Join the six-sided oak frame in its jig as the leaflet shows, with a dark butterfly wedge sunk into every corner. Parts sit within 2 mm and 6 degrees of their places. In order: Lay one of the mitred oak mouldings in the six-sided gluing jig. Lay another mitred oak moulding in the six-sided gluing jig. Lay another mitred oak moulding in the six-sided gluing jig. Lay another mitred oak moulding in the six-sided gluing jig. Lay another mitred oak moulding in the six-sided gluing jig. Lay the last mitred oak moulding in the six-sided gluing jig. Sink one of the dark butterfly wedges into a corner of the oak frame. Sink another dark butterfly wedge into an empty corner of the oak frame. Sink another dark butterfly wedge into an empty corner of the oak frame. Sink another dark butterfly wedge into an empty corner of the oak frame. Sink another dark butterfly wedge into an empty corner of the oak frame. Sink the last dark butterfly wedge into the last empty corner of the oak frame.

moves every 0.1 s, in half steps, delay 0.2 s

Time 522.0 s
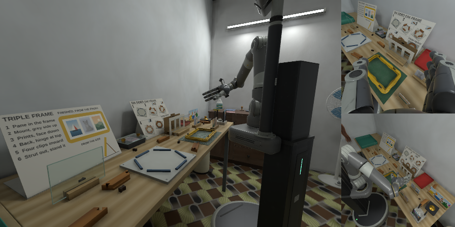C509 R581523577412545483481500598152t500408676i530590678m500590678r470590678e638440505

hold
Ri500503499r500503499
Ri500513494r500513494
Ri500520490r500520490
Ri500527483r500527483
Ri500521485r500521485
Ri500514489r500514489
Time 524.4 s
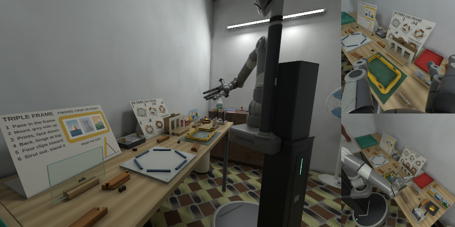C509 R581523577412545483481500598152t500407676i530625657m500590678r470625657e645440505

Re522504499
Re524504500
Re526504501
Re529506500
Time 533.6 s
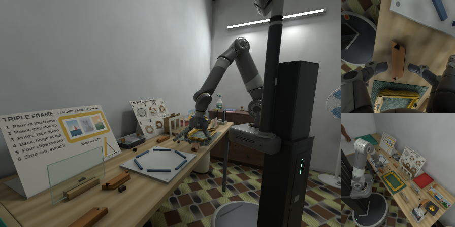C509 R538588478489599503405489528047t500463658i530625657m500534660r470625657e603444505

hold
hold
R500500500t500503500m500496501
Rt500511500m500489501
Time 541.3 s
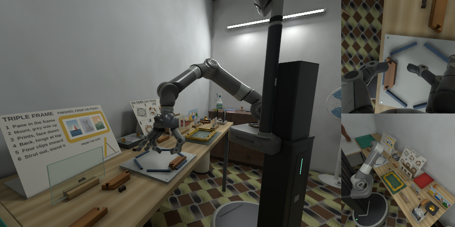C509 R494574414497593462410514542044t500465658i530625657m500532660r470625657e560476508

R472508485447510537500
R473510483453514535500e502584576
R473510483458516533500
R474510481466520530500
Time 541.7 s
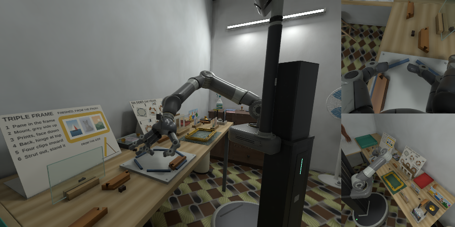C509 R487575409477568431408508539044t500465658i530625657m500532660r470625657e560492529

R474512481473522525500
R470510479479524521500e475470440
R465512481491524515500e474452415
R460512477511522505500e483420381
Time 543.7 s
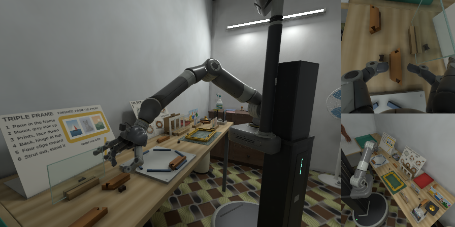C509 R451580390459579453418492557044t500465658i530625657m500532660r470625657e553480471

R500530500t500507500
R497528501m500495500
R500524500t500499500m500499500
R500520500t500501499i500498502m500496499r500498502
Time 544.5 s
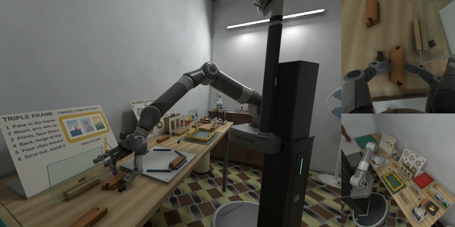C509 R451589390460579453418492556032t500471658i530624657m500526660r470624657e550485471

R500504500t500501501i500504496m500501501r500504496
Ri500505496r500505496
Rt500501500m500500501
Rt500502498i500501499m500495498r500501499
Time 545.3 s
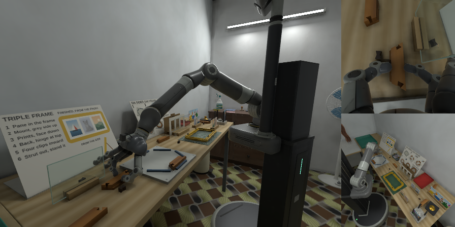C509 R451590390460579453418491556027t500473657i530621661m500523659r470621661e549486471

Ri500492506r500492506
Ri500492505m500494498r500492505
Rt500505498i500492505m500493498r500492505e503498495
R500502500498500499500i500494504m500492497r500493504e504496486
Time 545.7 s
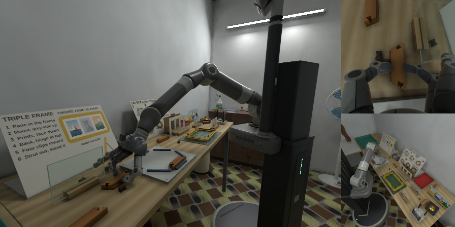C509 R451590390460579453418491556027t500473658i530612667m500523659r470613667e549486471

Rt500506497i500493504m500491496r500492505e507494481
Rt500507497i500495502m500490496r500492505e508494479
Rt500508496i500498501m500489495r500492505e508496479
Ri500497501m500488495r500493504e507496481
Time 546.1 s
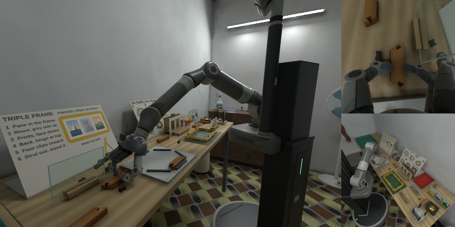C509 R450589391459578453418491556026t500474658i530602673m500523659r470608670e551484467

Ri500496502e505498480
Re506498478
Ri500496501r500493504e507498477
Re507500477
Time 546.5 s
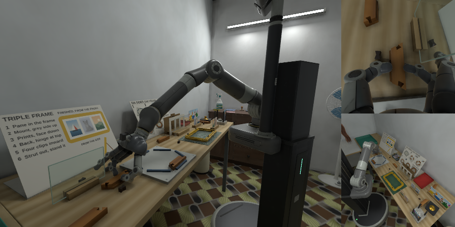C509 R450589391459578453418491556026t500474658i530599675m500523660r470607670e552483463

Re507500477
R503500499e508498477
R504488502498502499500e511490485
R505474509497506501500
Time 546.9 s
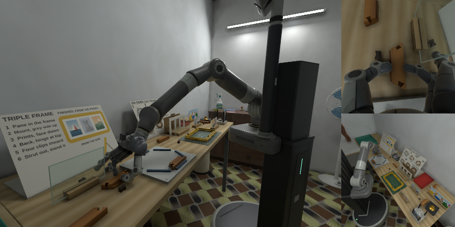C509 R450589391459578453418491556026t500474658i530594676m500523660r470607670e555482457

R506462525496514503500r500495502
R510456540498522504500t500507497i500500501m500489495r500497501
R518454555500528504500t500506498m500490496r500496501
R526454567502532505500t500507497m500489495r500495502
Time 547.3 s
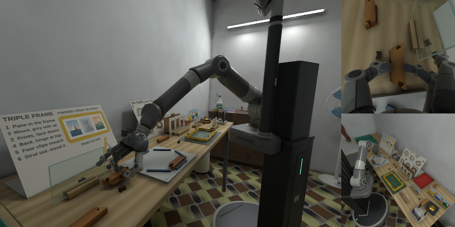C509 R451585393456577455421490561026t500474658i530595676m500523660r470600674e558477456

R537460581505536504500t500508497i500499500m500488495
R550468587504540502500m500487494r500498501
R560488590501540503500
R562510593499538506500t500508496
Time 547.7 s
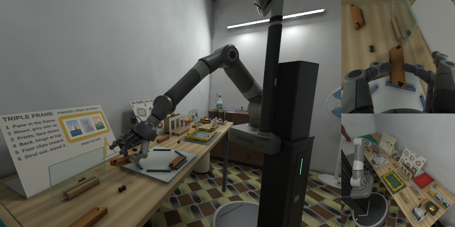C509 R457575408443576467438487578026t500474658i530594677m500523660r470595676e571463457

R561524595498538508500
R560526594497538505500
R559520587496536500500
R555510581493534497500
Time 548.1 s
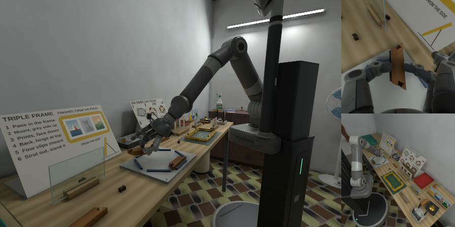C509 R470575429433573485464486592026t500474658i530594676m500523660r470594676e581454463

R548506571494532493500
R544506561496530489500
R536510546498526490500
R527514537500522491500
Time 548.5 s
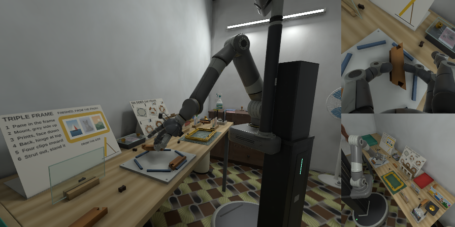C509 R481578447432573499489491599026t500474658i530594676m500523660r470594676e587450467

R520518527502518492500
R514516518503514495500
R508508511502508496500
R503502504t500507497m500489495
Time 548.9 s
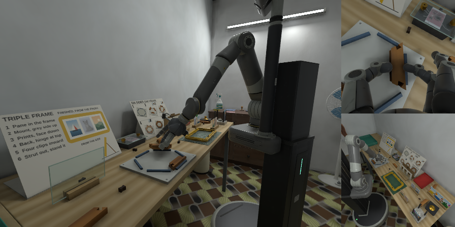C509 R488581455438578509506493600026t500474658i530594676m500523660r470594676e590448463

Rt500504498m500493497
Rm500494497
hold
R502504501i500501500
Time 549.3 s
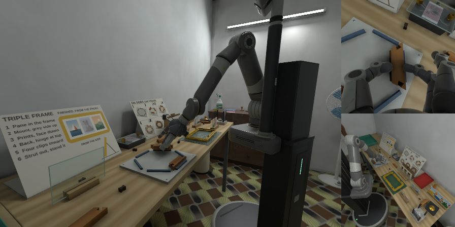C509 R489582457439578512509492599026t500474658i530594676m500523660r470594676e590449462

R503508499500502500500r500501500
R503510499
R500510500
R499510502
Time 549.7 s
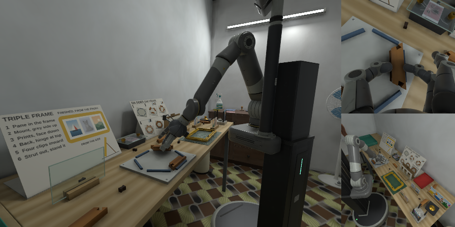C509 R489583457439579512510492599026t500474658i530595676m500523660r470595676e589449462

R500510500
R500510500
R502508501
R500506500
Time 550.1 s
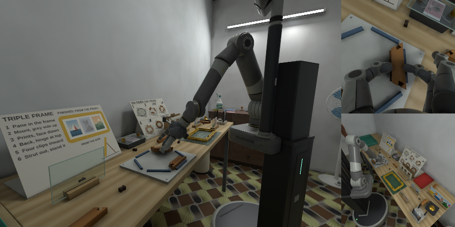C509 R489585457439579512510492599026t500474658i530595676m500523660r470595676e587450461

R501506498
hold
Rt500505498m500492497
R502504501m500491497
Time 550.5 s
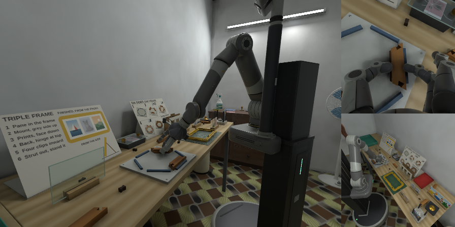C509 R489586457439578513510492599026t500474658i530595676m500523660r470595676e586451461

Rt500506497m500489496r500499500
R500504500500500500500t500507497m500488495
R500500500t500508497m500487495
Ri500499500
hold
Rm500487494
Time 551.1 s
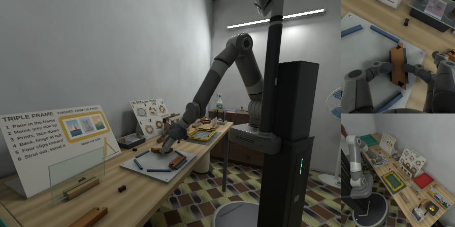C509 R489586457439578513510492599026t500474658i530595676m500523660r470594676e586451461

R500500500
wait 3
Rm500488494
Rt500504498m500494497
Rt500499500m500500501
Rt500498500m500502500
Rt500497500m500503500
Rt500496500m500505500
Rt500494501i500510495m500506500r500510495
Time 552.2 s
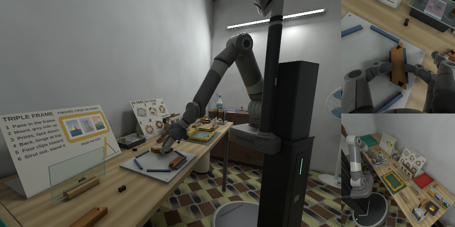C509 R489586457439578513510492599028t500473658i530594676m500524660r470594676e586451461

Rt500496500i500517491r500519489
Ri500517491r500520488
Ri500516489r500518488
Rt500501500i500514489m500499500r500513491
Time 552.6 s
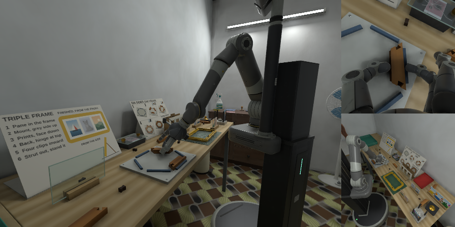C509 R489586457439578513510492599038t500468658i530603672m500529660r470603672e586451462

Rt500497500i500511491m500503500r500508494
Rr500504497
R502490501
R501474503
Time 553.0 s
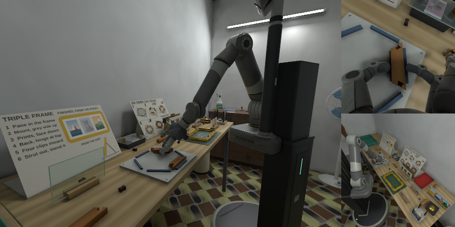C509 R489586457439578513510492599039t500468658i530621659m500530660r470623658e586451462

R509464518500502500500i500501499r500501499
R521462541501506498500
R534466564502508496500r500502498
R543472582502510492500
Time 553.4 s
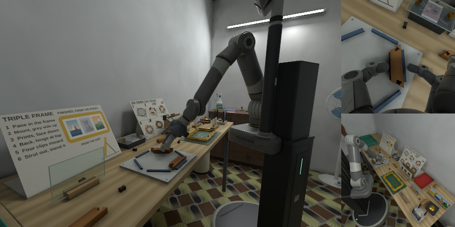C509 R490582458439578513510492599045t500465658i530624657m500533660r470623658e590448463

R547476593503512488500
R549480598504514486500
R549480603505516485500
R549480607508516482500
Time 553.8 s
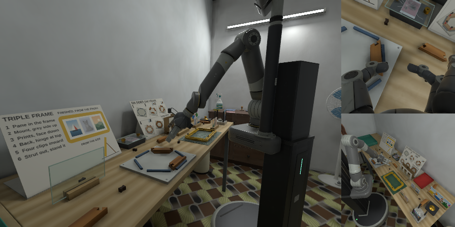C509 R499575475444581518517490598045t500465658i530624657m500533660r470623659e601443470

R549478611511516481500
R549478611510516483500
R549476611511516485500
R548474613514518489500
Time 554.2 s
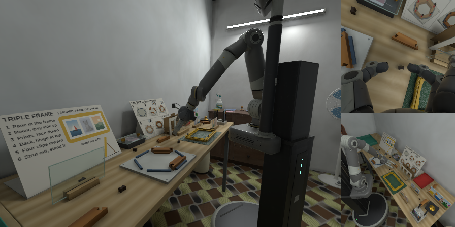C509 R510570499457586529527482595045t500465658i530624657m500533660r470623659e609440479

R547472612517518492500
R548470613519518498500r500503497
R549470611518518504500
R552472611517518510500
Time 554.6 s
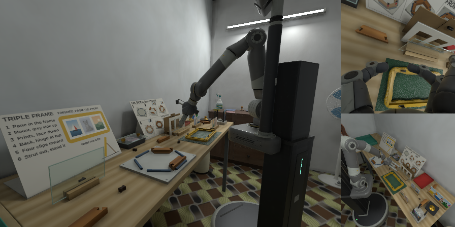C509 R521564523468585541536471589045t500465658i530624657m500533660r470623659e615438483

R552472611517518515500
R555474610517516517500
R553476609516516518500
R550480605513516519500
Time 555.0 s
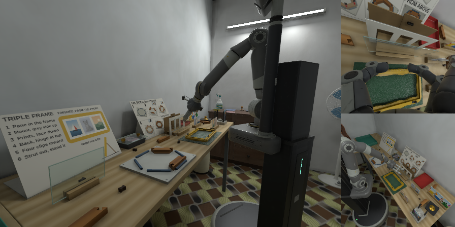C509 R532558548469577555549464579045t500465658i530624657m500533660r470622659e622437484

R547482602509514518500
R544486600507512514500
R543492597506512511500
R538496597502510510500
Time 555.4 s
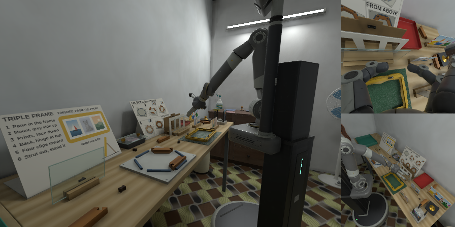C509 R545553574466567565563465569045t500465658i530624657m500533660r470622659e625437487

R536500597497508507500
R534504593494508504500
R528508582494508499500
R523510573492506498500
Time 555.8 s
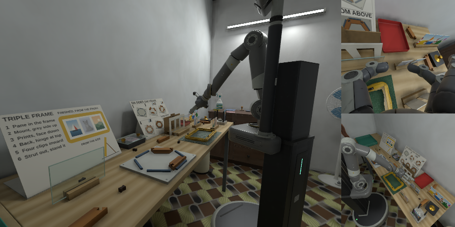C509 R552552593466565567569469565045t500465658i530625657m500533660r470622659e620438491

R524512571490504498500
R526516581486506496500
R525522589484506492500e465524565
R525528598480508491500e462534577
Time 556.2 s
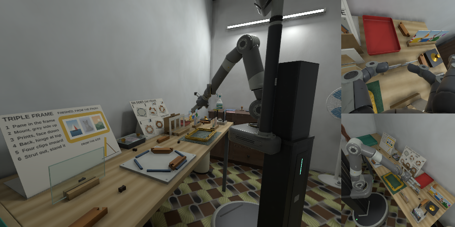C509 R558555610470570564572473564045t500465658i530625657m500533660r470622659e614440500

R529534608476510489500e454548589
R530540609475510488500e451560596
R537546601475508488500e457566597
R545548587478506490500
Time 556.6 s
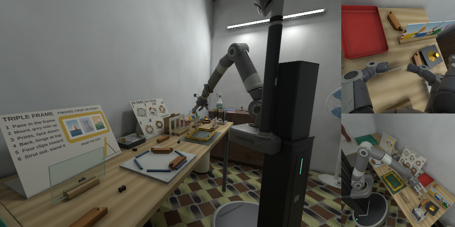C509 R564561631478581554574478563045t500465658i530625657m500533660r470622659e605448517

R552548568484504492500
R553544547489504495500
R550536530494500495500
R544528519497498496500
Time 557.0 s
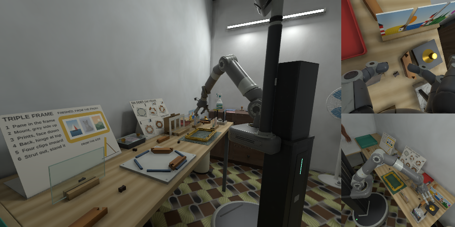C509 R574572650487591539576483563045t500465658i530625657m500533660r470622659e599462537

R536522513499500497500
R524514505498500499500
R511506501
hold
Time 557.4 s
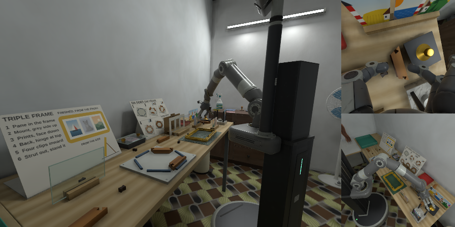C509 R584579655490593536576484563045t500465658i530625657m500533660r470622659e601468545

R500500500
hold
R500506500
R499518502
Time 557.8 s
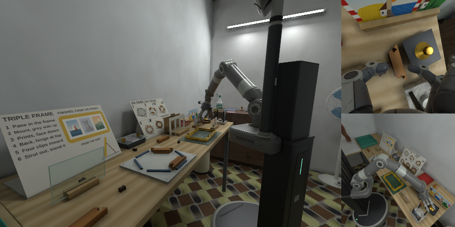C509 R585580656490593535575484564045t500465658i530625657m500533660r470622659e602468545

R500526504501498498500t500506500m500495500r500502498
R500530504
R501528503t500502500m500499500
R503522504t500502499i500499502m500497499r500502498
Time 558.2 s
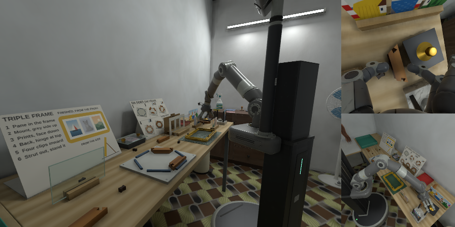C509 R585584656490593535575483564040t500467658i530625657m500531660r470622660e602469547

R505516503t500501500i500501500m500498500r500503497
R504508502t500501499i500499501m500495498r500503497
R502504501t500502499i500495504m500495498r500501499
R499506502t500503499i500494505m500495498r500499501
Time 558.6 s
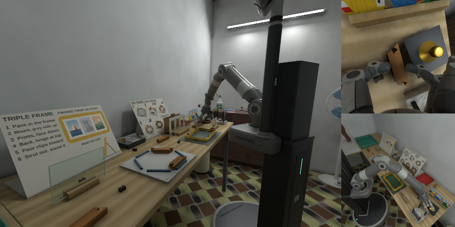C509 R586589657490593535575483564034t500470658i530625657m500527660r470620661e602472549

R499506502t500500501i500505496m500502502r500505496
Rt500500501i500510491m500504503r500505496
Rt500499501i500508493m500500503r500505495
Rm500498502
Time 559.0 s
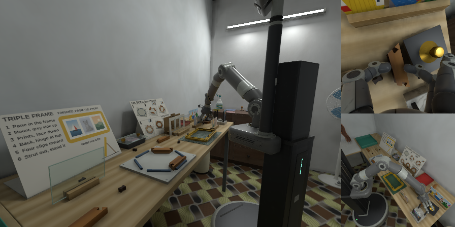C509 R586589657490593536575483564030t500471657i530619662m500524658r470621660e602472549

R500506500m500497502r500502498
R500506500m500497502
Rm500497502
Rm500496501
Rt500503499m500500501
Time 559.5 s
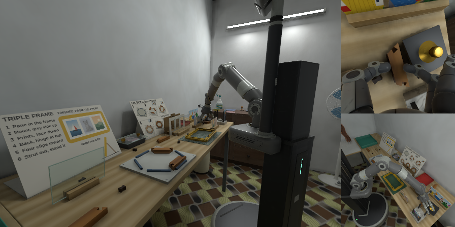C509 R586589657491593536575483564028t500469658i530622659m500521659r470625657e602472549

Rt500506498i500500499m500496499r500496504
Rt500509497i500496503m500491497r500493506
Rt500510496i500496504m500489496r500493506
Rt500506497i500501499m500495498r500497502
R502502501499502502500t500499500i500505496m500508503r500503497
R500500500t500493502i500507493m500515505r500506495
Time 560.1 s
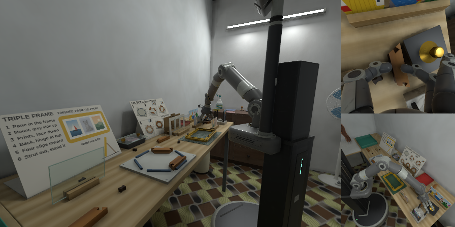C509 R586589657491593536574483564017t500474657i530616664m500514656r470619662e602472549

R500502500499500502500i500506495m500516505r500506495
R500506500m500514504
R502508501i500505496m500512504
R502510501i500502498m500511504
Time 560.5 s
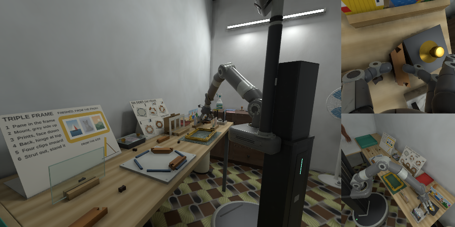C509 R586589657490593535575484564027t500472658i530621660m500522657r470624658e602472550

R501512498t500508500m500503504
Rt500508500m500491502
Rt500506500m500490502
Rt500503500m500490502
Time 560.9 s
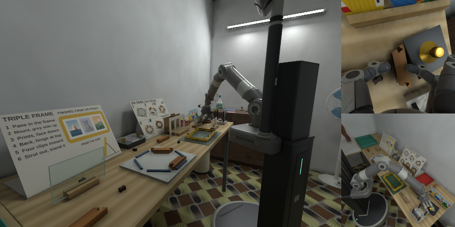C509 R586589657490593536575483564035t500471658i530623659m500529658r470625657e602472550

R496514494t500498500m500496501
Rt500497500m500496501
hold
Rm500497502
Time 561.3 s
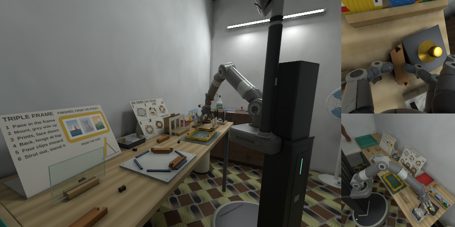C509 R586589658490593536575483564023t500476658i530622659m500522659r470625657e602472550

Rm500497502
hold
Rm500497502
Rt500504499i500502498m500499501r500498501
Rt500507498i500498501m500494499r500493506
Rt500509496i500494505m500491497r500493506
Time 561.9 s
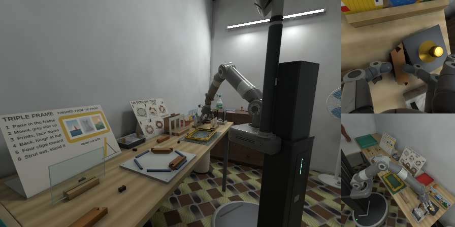C509 R586589657490593536575483564023t500473658i530622659m500519658r470625657e602472549

Rt500507497i500492506m500491498r500492506
Rt500506498i500494504m500493499r500492506
Rt500506499i500495503m500495501r500492506
Ri500496503r500492505
